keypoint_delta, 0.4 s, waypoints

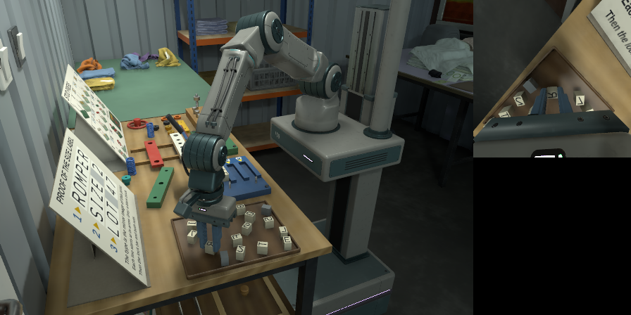R -66 537 632, 0 100 0, -93 0 37, 21. Base. Camera 569, -1 46 89, 100 1 0

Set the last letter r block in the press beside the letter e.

R502457513480500509518500492
